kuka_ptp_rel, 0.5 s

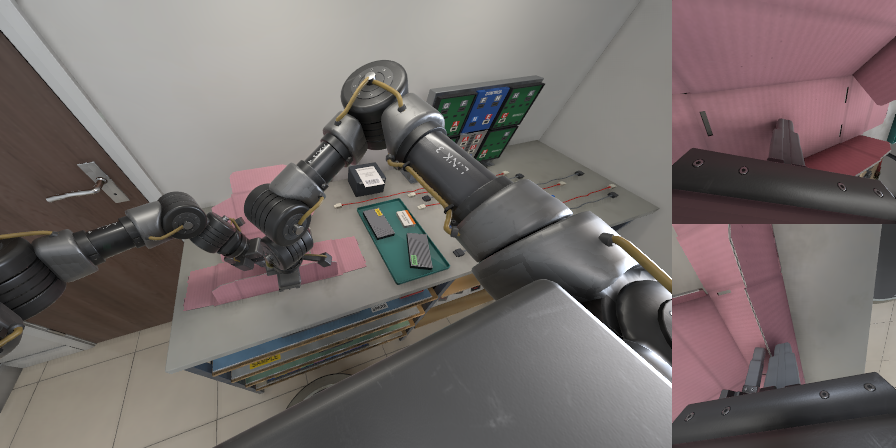R joints 100 1 -116 119 -63 -19 121, 433 -19 70, 27 12 -96, -96 13 -25, 0. L joints 79 17 -97 88 -57 2 135, 515 17 16, -6 -42 -90, -39 -82 41, 0. Torso joints 752. Base. Camera 119 -31 605, 60 -25 -76, -39 -92 0

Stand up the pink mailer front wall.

R: PTP_REL {A1 -0.86, A2 0.93, A3 1.41, A4 5.74, A5 -1.14, A6 1.56, A7 4.61}
L: PTP_REL {A1 0.09, A2 -0.30, A3 -0.05, A4 -0.08, A5 -0.20, A6 -0.23, A7 0.31}
